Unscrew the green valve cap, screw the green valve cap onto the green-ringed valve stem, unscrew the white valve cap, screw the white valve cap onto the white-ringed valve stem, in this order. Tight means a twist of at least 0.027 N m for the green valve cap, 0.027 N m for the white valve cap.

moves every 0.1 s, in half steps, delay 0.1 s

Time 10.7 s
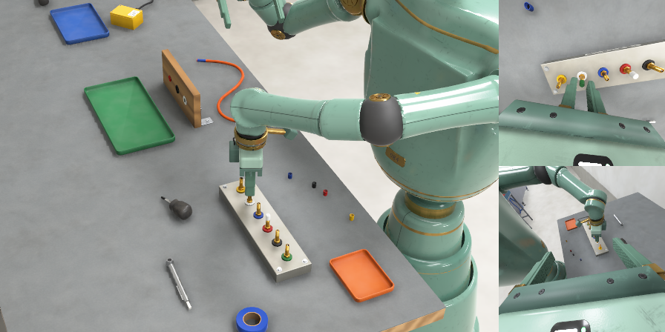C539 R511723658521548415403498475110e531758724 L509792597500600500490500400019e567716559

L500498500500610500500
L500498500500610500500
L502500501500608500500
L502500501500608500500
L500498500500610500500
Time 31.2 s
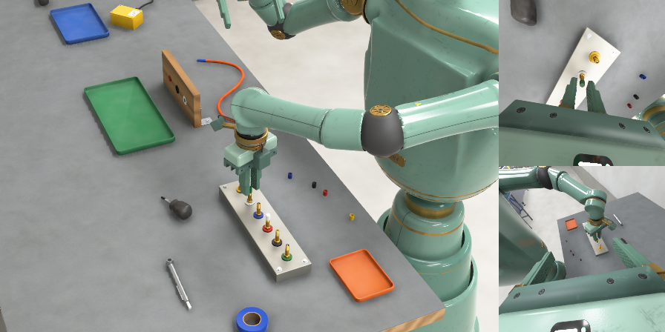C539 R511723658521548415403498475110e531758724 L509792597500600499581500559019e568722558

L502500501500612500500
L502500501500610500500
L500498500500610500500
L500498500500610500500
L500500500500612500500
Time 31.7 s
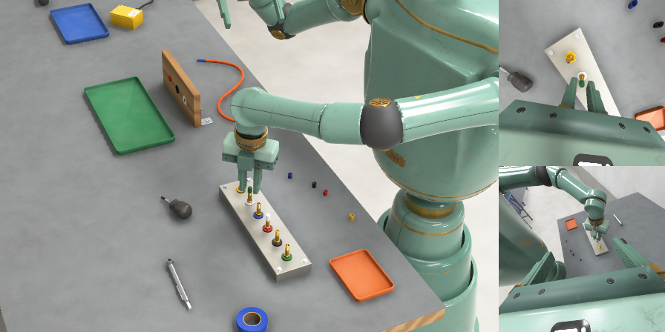C539 R511723658521548415403499475110e531758724 L509792597500600499592499460019e567719559

L502498501502612501500
L502498501500610500500
L500500500500610500500
L500500500500610500500
L500498500500610500500
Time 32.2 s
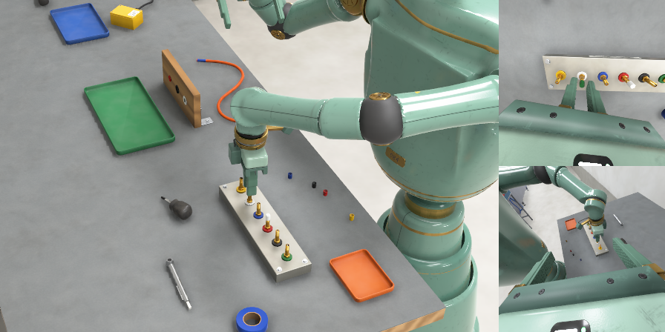C539 R511723658521548415403498475110e531758724 L509792597500600500511500401019e567716559

L500498500500610500500
L502498501500612500500
L503500499500612500500
L501500498500610500500
L500498500500610500500
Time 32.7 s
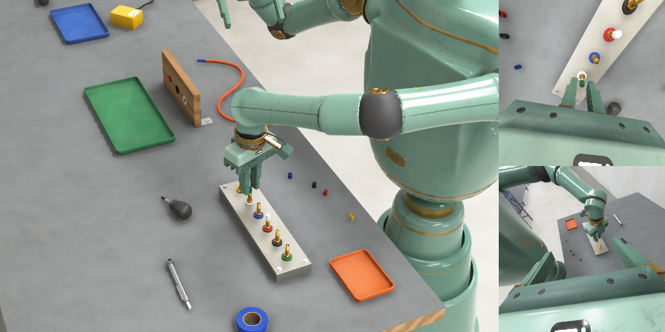C539 R511723658521548415403498475110e531758724 L509792597501600499420500440019e567714560

L500498500500610500500
L502498501500610500500
L502500501500612500500
L500500500500612500500
L500500500500610500500
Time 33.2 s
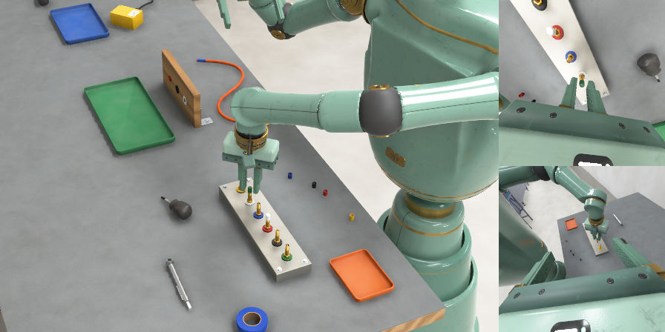C539 R511723658521548415403498475110e531758724 L509792597500600499408500539019e566713560

L500498500500610500500
L502498501500592500500
L502498501500562500500
L501500498500532500500
L501500498500512500500
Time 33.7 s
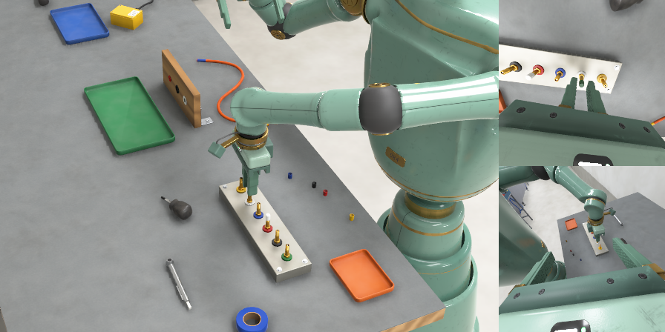C539 R511723658521548415403498475110e531758724 L509792597500600500471500596019e566712561

hold
hold
L500498500500500500489
hold
hold
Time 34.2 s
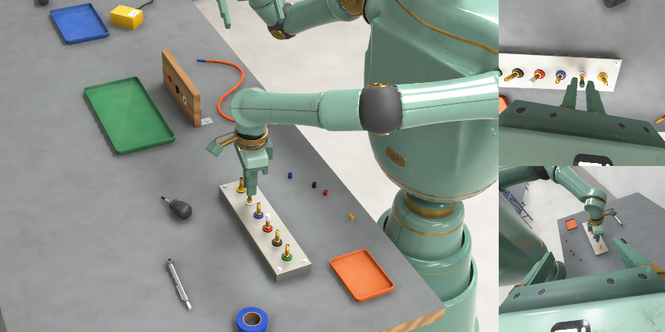C539 R511723658521548415403498475110e531758724 L509792597500600500476500597009e566712561

hold
L502500501500492500500
L502498501500452500497
L502498501500412500506
L500498500500394500500
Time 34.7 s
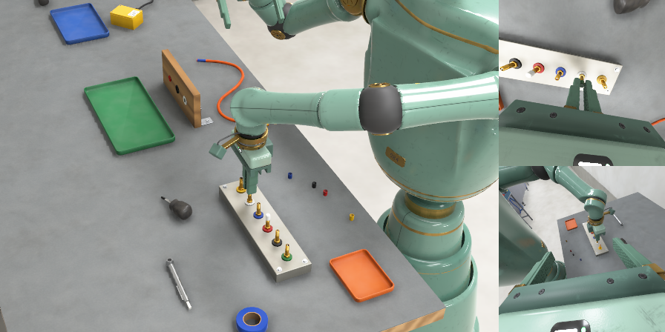C539 R511723658521548415403499475110e531758724 L509792597500600500454500589009e566712561

L500500500500390500500e502510496
L500500500500388500500
L500500500502388501500
L500498500502390501500
L500500500500390500500
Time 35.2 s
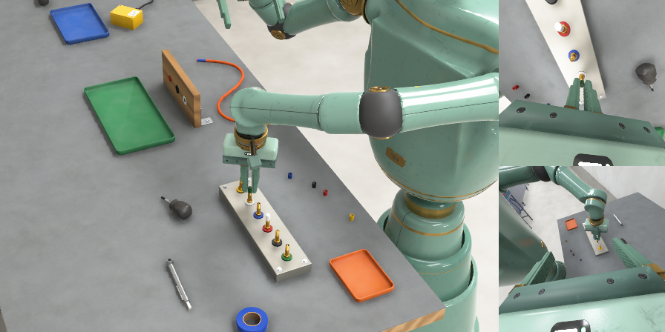C539 R511723658521548415403498475110e531758724 L509792597500600500400500505009e567714560

L500498500500390500500
L500498500500390500500
L500498500500388500500
L500498500500388500500
L500498500499390502500
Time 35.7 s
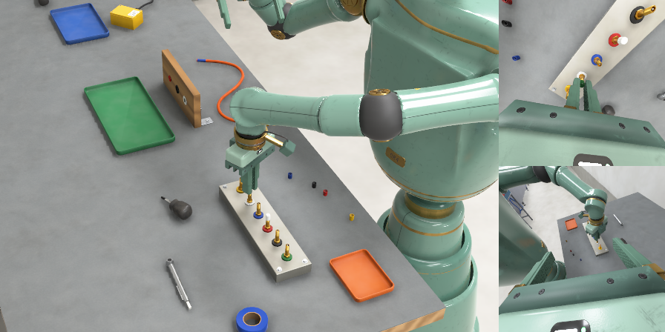C539 R511723658521548415403498475110e531758724 L509792597501600500445500416009e567715560

L500498500499390502500
L500498500500390500500
L500498500500390500500e503514495
L500498500500388500500
L500498500502388501500
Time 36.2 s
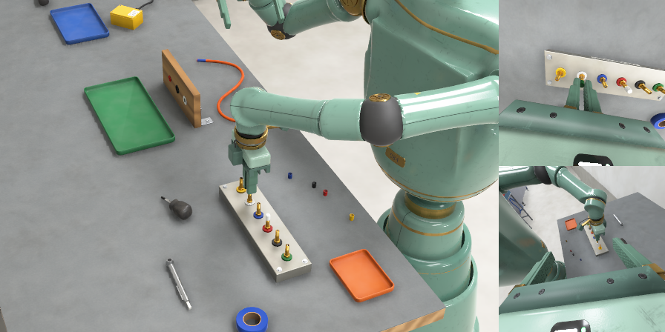C539 R511723658521548415403499475110e531759724 L509792597500600499544499410009e567717559

L500498500500390500500
L500498500500390500500
L501500498500390500500
L501500498500390500500
L501498498500390500500
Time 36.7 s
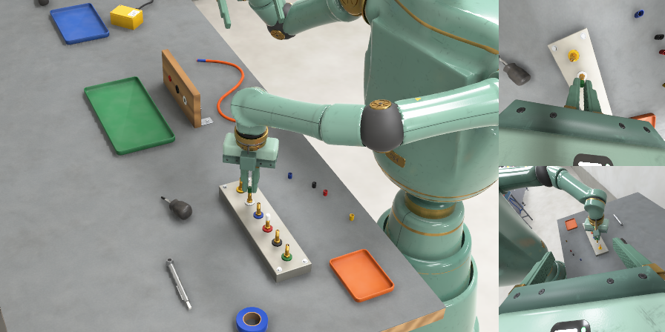C539 R511723658521548415403498475110e530759724 L509792597500600500600500493009e567720558

L501498498500388500500
L501498498500388500500
L501500498500394500500
L501500498500422500500
L501500498500454500500
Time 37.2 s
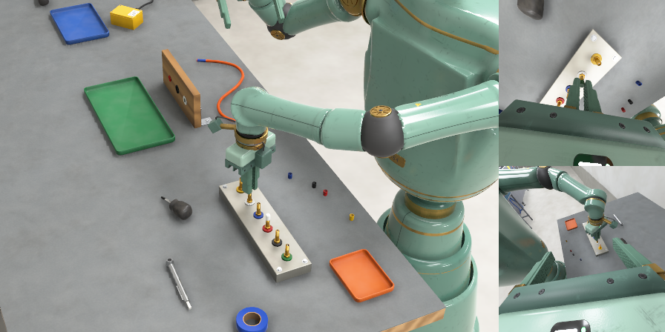C539 R511723658521548415403498475110e530759724 L509792597500600499560500580009e568722557

L501500498500480500500
hold
hold
L501500498500500500510
hold
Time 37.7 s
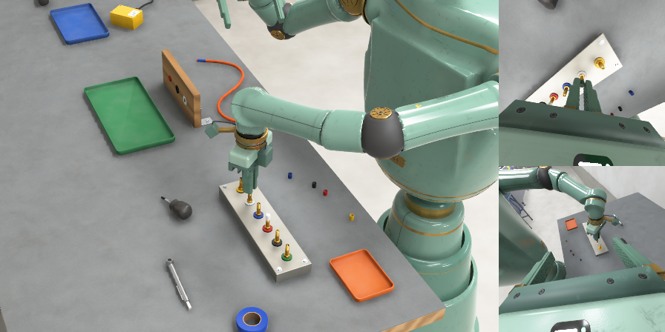C539 R511723658521548415403498475110e530759724 L509792597500600500548500588010e568723557

hold
hold
L501498503500510500500
L501498503500548500500
L502500501499588502500
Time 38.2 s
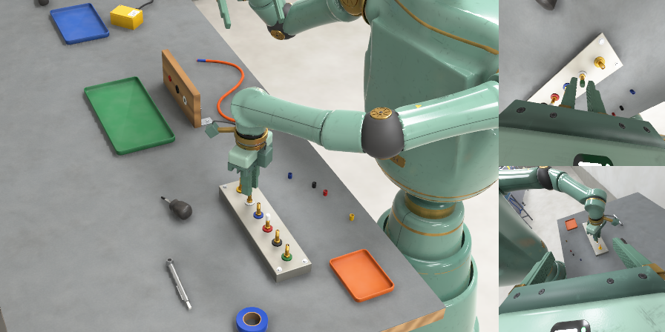C539 R511723658521548415403498475110e530759724 L509792597500600500554500584019e568723557

L502500501499608502500
L500498500498610499500
L500498500498610499500
L500500500500610500500
L500498500500612500500
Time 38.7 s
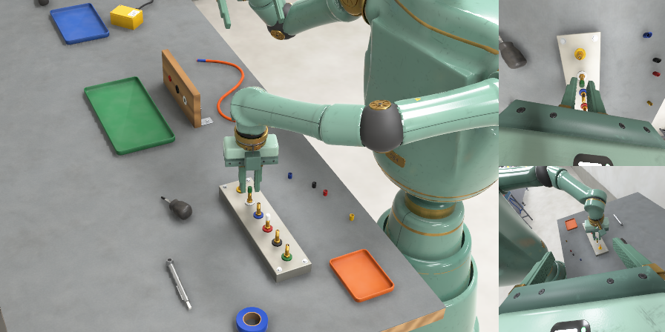C539 R511723658521548415403499475110e530759724 L509792597500600499600500500019e567720558

L502498501500612500500
L502500501500612500500
L500500500500610500500
L500498500500610500500
L501498498500610500500
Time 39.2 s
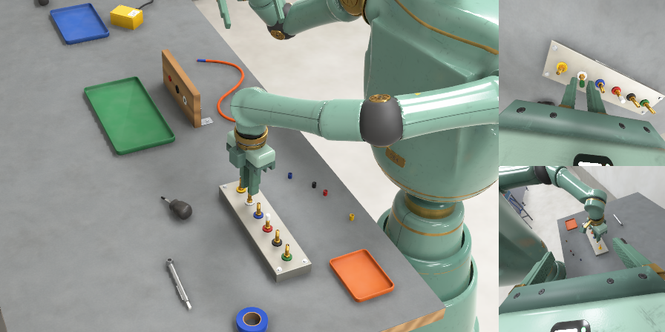C539 R511723658521548415403498475110e530759724 L509792597500600499550499414019e567717559

L502498501500612500500
L502500501500612500500
L500500500500610500500
L500500500500610500500
L503498499500612500500
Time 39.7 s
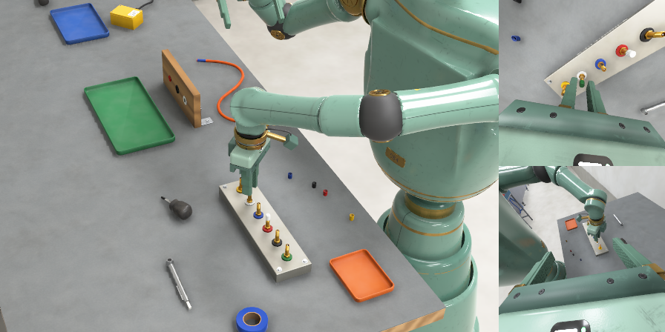C539 R511723658521548415403498475110e530759724 L509792597500600500451500413019e567715559

L503498499500612500500
L500498500500610500500
L500500500500610500500
L500500500500610500500
L501500498500610500500
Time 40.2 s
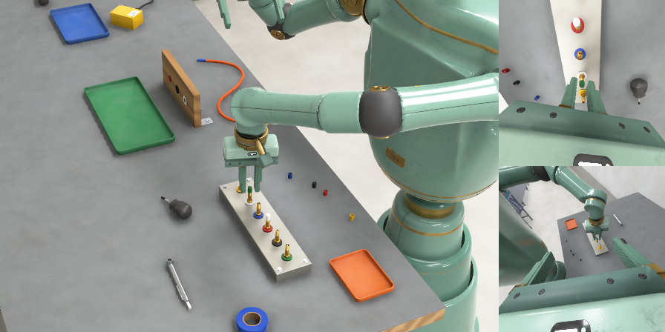C539 R511723658521548415403499475110e530759724 L509792597500600499400500499019e567713560

L502498501500612500500
L502498501500612500500
L500500500500610500500
L501500498500606500500
L501498498500578500500
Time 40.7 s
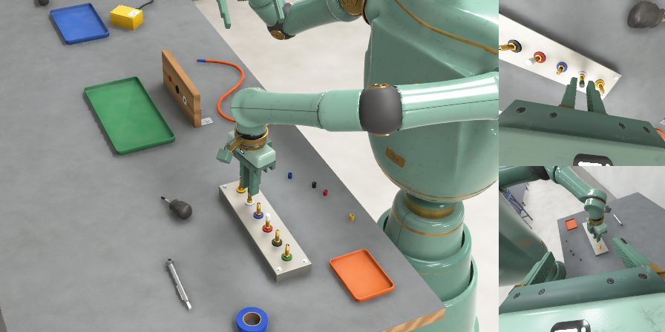C539 R511723658521548415403498475110e530759724 L509792597500600500449500586019e566712560

L500498500500546500500
L502500501500520500500
L502500501
hold
hold
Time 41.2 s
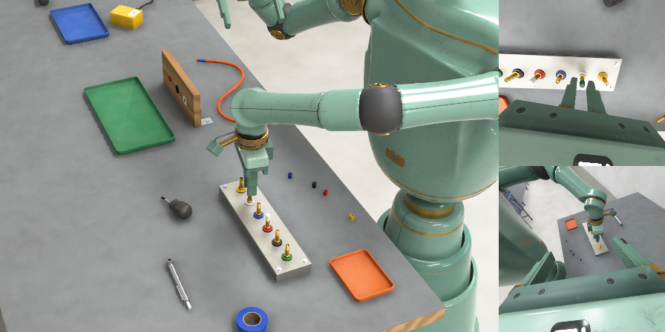C539 R511723658521548415403499475110e530759724 L509792597500600500477500597019e566712560

L502500501500500500489
hold
hold
hold
L500500500500492500497
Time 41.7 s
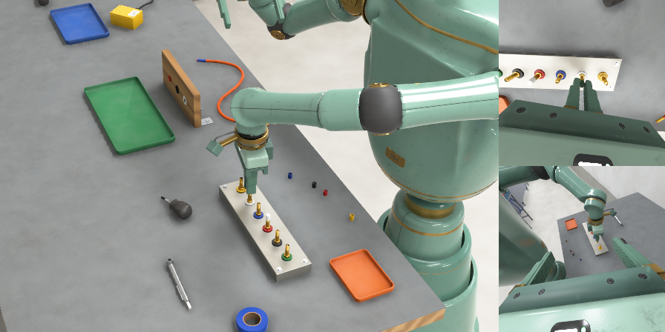C539 R511723658521548415403498475110e530759724 L509792597500600500477500597009e566712560

L500500500500454500500
L500500500500412500500
L500500500500394500500
L500500500500390500500
L500500500500388500500e502510496
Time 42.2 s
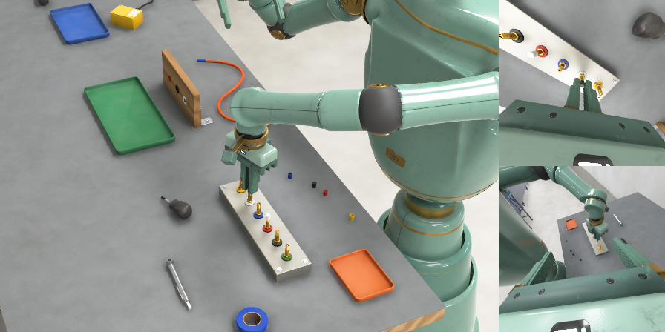C539 R511723658521548415403498475110e530759724 L509792597500600499423501564009e566712561

L500500500500388500500
L500498500500390500500
L500498500502390501500
L500500500501390503500
L500500500499390502500
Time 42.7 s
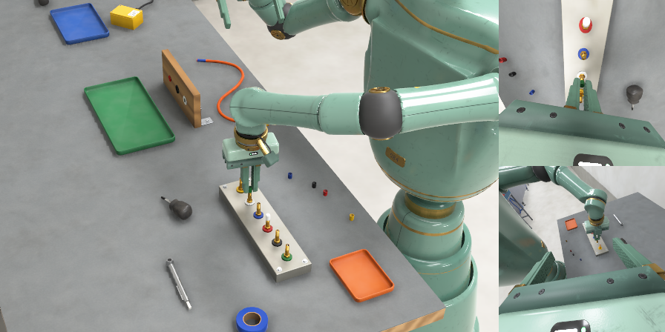C539 R511723658521548415403499475110e531758724 L509792597501600500406500465009e567714560

L500500500500390500500
L502500501500388500500
L500500500500388500500
L502500501500390500500
L502500501500390500500
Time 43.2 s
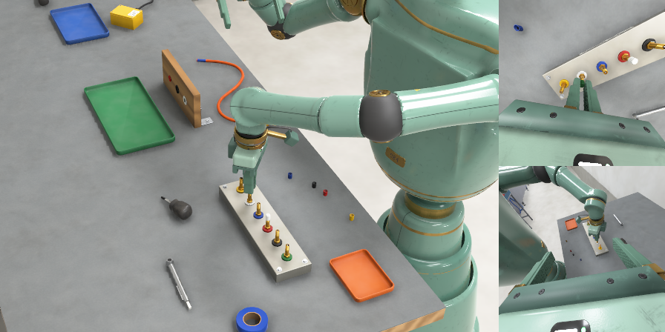C539 R511723658521548415403498475110e531758724 L509792597500600500483500401009e567715560

L502500501500390500500
L502500501500388500500
L502500501500390500500
L502500501500390500500e503516495
L502500501500388500500
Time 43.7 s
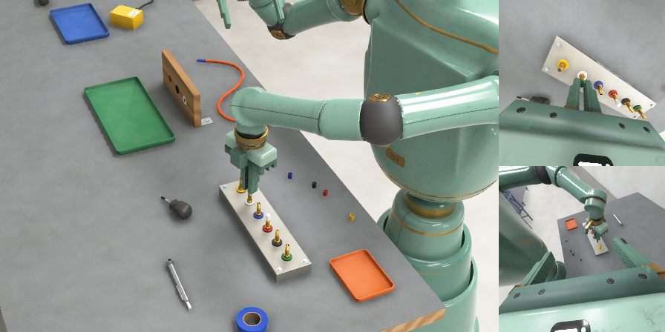C539 R511723658521548415403499475110e531758724 L509792597500600499576500435009e567717559

L502500501502388501500
L502500501502390501500
L502500501501390498500
L502500501501390498500
L502500501500388500500
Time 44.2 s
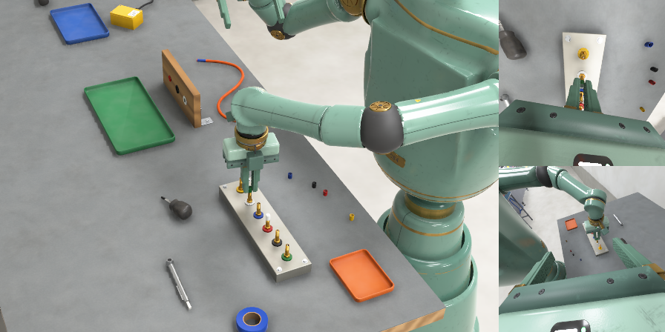C539 R511723658521548415403498475110e530759724 L509792597500600499594500533009e568720558

L502500501502394501500
L499500502502422501500
L499500502500454500500
L499500502500480500500
hold
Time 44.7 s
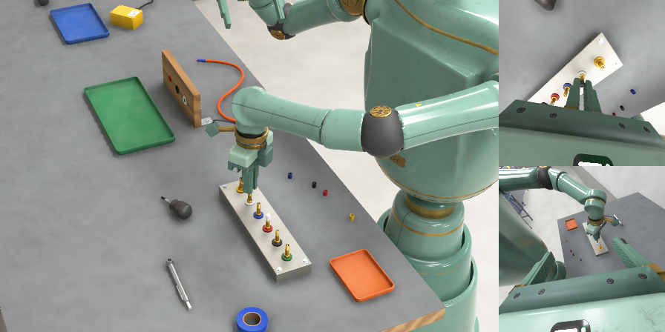C539 R511723658521548415403498475110e530759724 L509792597500600499549501587009e568723558

hold
L500500500502500501510
hold
hold
L502498501500502500500
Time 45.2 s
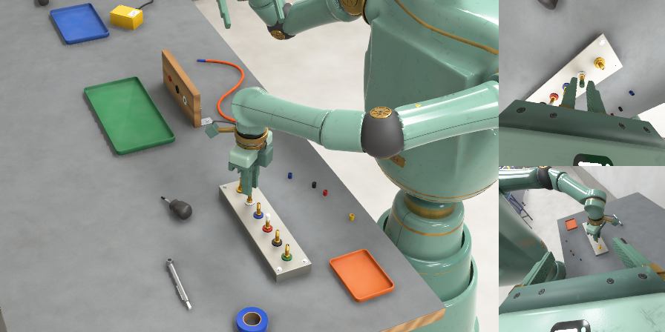C539 R511723658521548415403499475110e530759724 L509792597500600499548501588019e568723557

L502498501500508500500
L500498500500546500500
L500500500500588500500
L500500500500608500500
L502498501500612500500
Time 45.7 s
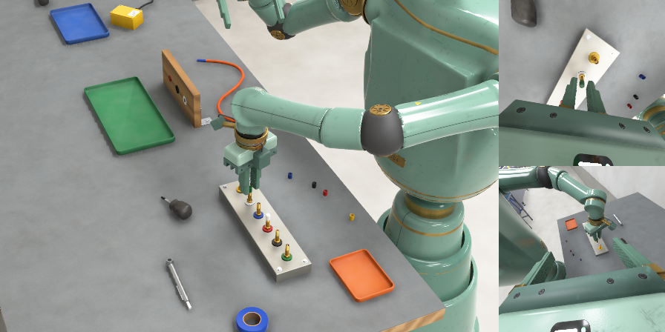C539 R511723658521548415403498475110e530759724 L509792597500600500581500558019e568722558

L503498499500612500500
L501498498500610500500
L500500500499610502500
L502500501499612502500
L500500500500612500500
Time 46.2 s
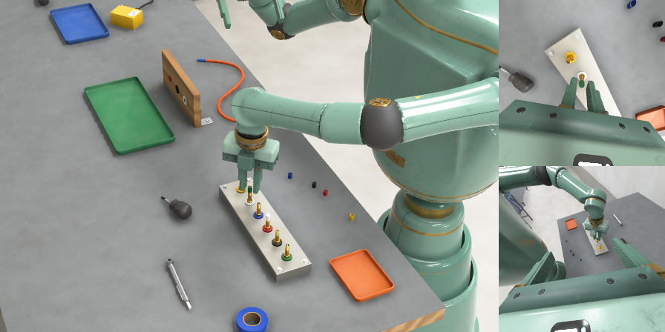C539 R511723658521548415403498475110e530759724 L509792597500600500591500459019e567718558

L500498500500610500500
L500498500500610500500
L503500499500612500500
L501500498499610502500
L500498500499610502500
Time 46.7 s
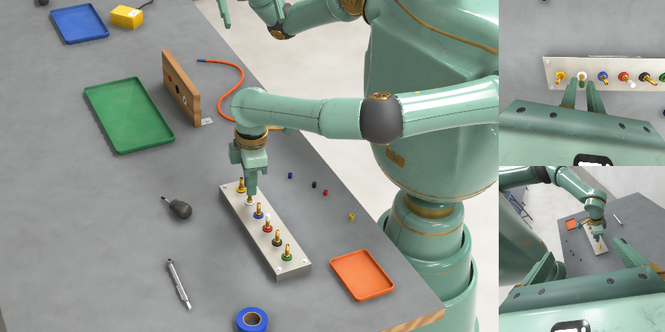C539 R511723658521548415403499475110e530759724 L509792597500600500510500400019e567716559

L500498500500610500500
L502500501500612500500
L502500501500612500500
L502498501500610500500
L500498500500610500500
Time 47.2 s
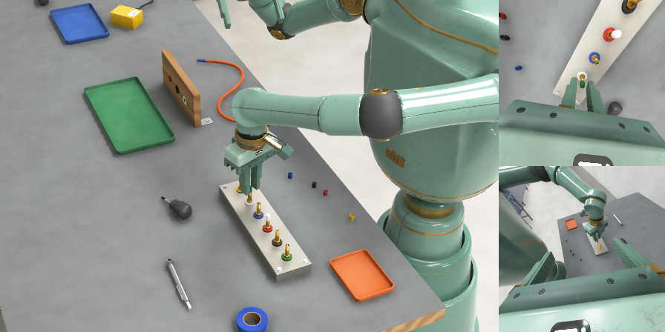C539 R511723658521548415403499475110e530759724 L509792597500600500419500441019e567714559

L501500498500612500500
L501500498500612500500
L500500500500610500500
L502498501500610500500
L502498501499612502500
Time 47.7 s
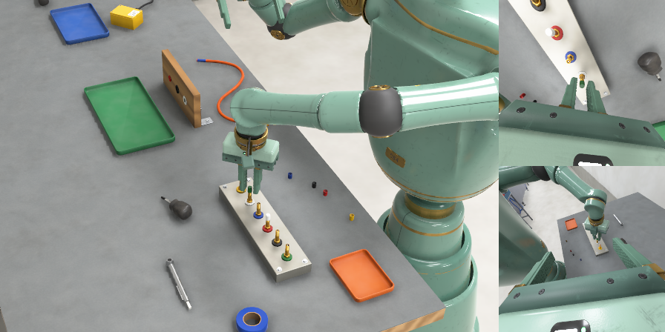C539 R511723658521548415403498475110e530759724 L509792597501600500409501540019e566713560

L501500498499612502500
L501500498498604499500
L500498500498578499500
L500498500500550500500
L502500501500524500500
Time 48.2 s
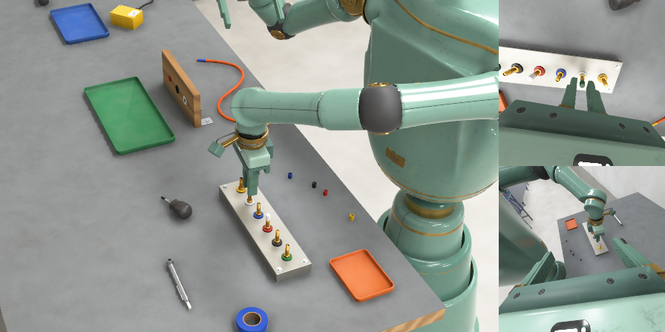C539 R511723658521548415403499475110e530759724 L509792597500600499473501596019e566712561

hold
hold
L500498500500500500500
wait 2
L502500501500500500489
hold
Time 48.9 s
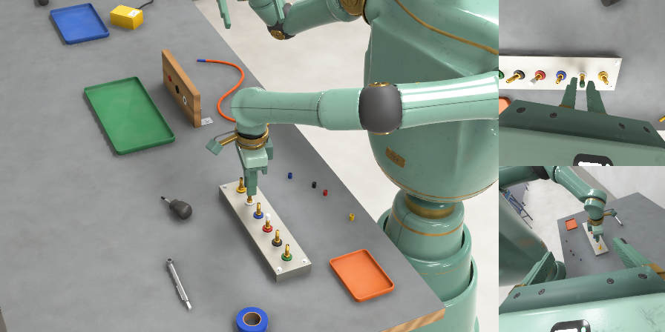C539 R511723658521548415403498475110e530759724 L509792597500600499480501598019e566711561

hold
hold
L500500500500492500500
L500500500500454500500
L500500500500412500500
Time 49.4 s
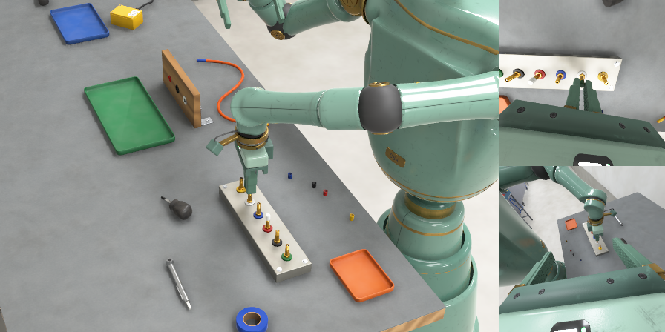C539 R511723658521548415403498475110e530759724 L509792597500600499473501596009e566712561

L500500500502392501500
L500500500502388501500
L500500500500388500500
L500500500500388500500e502510496
L500500500500390500500
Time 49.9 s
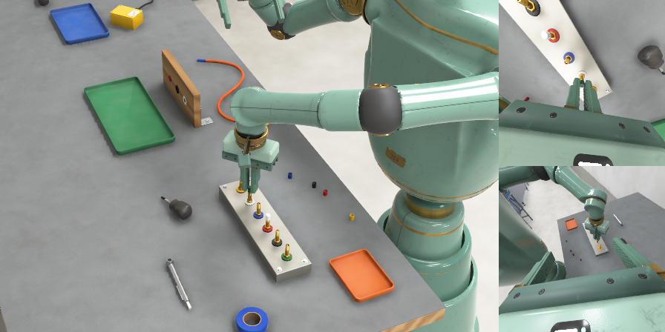C539 R511723658521548415403498475110e530759724 L509792597501600499404501529009e566712561

L500500500502390501500
L500500500502390501500
L500500500500388500500
L500500500500388500500
L500500500500390500500
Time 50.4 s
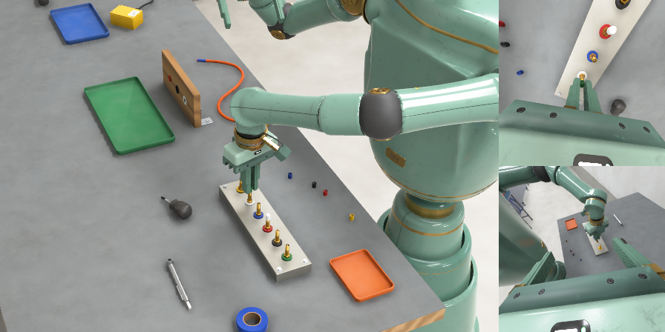C539 R511723658521548415403498475110e531758724 L509792597501600500427500432009e567714560

L500500500500390500500
L500500500500390500500
L500500500500388500500
L502500501500388500500
L502500501500390500500
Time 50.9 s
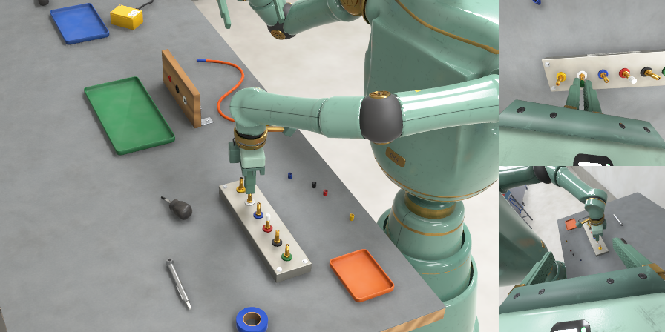C539 R511723658521548415403498475110e531758724 L509792597500600500522500403009e567716559

L502500501500390500500
L502500501500388500500
L501500503500388500500e501516498
L499500502500390500500
L499498502500390500500
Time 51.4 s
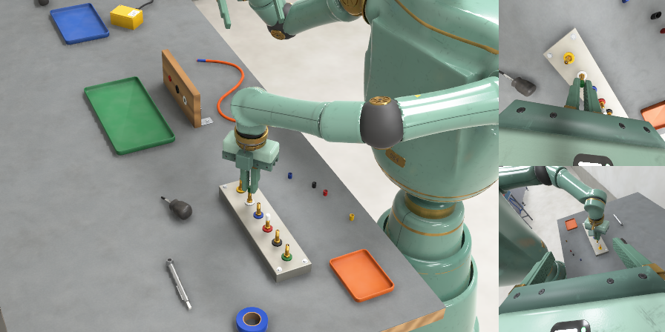C539 R511723657521548415403499475110e531758724 L509792597500600499595500470009e567718558

L499498502502388501500
L499498502502388501500
L500496500500390500500
L500494500500394500500
L500496500502418501500
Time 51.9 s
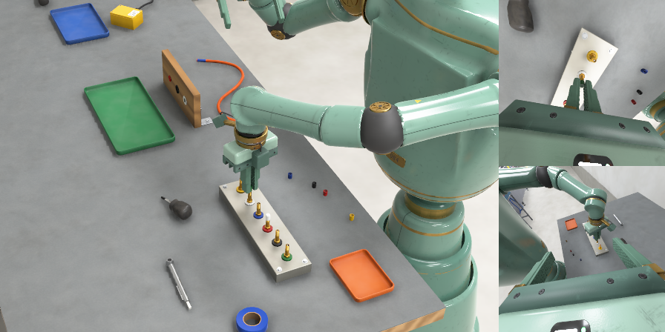C539 R511723658521548415403498475110e531759724 L509791597500600499574500567009e568721558

L502496501500448500500
L502496501500476500500
L500498500
hold
L500500500500500500500
hold
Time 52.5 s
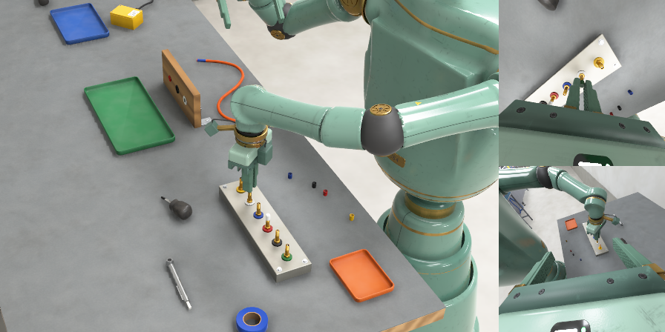C539 R511723658521548415403498475110e531758724 L509791597500600499548500588009e568722558

L502498501
L503490499
L502480496
L508476484
L515478467
L524486447
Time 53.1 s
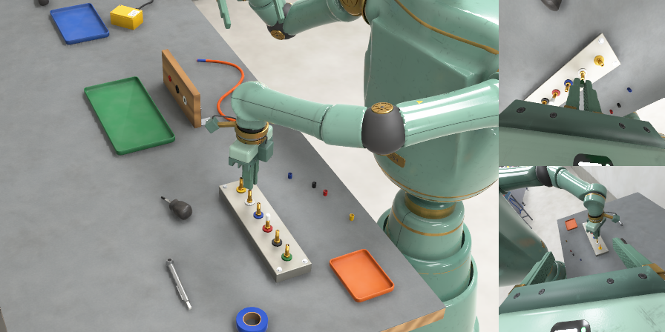C539 R511723658521548415403498475110e531759724 L510787596500600499548501588009e568720555

L531496433500502500500
L535500426
L534498423
L534498423
L536500424
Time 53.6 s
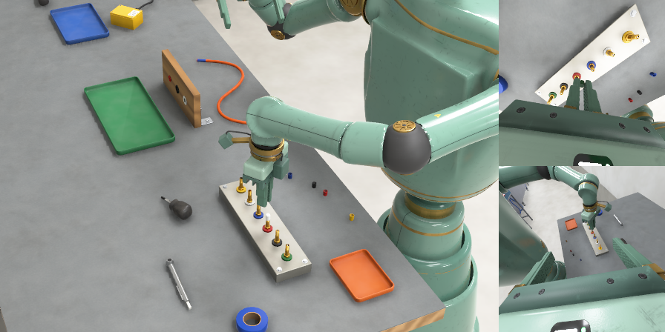C539 R511723658521548415403499475110e531759724 L517786578500600499548501587009e576717538

L536500424
L532500427
L527504442
L521508457
L514512474498502499500
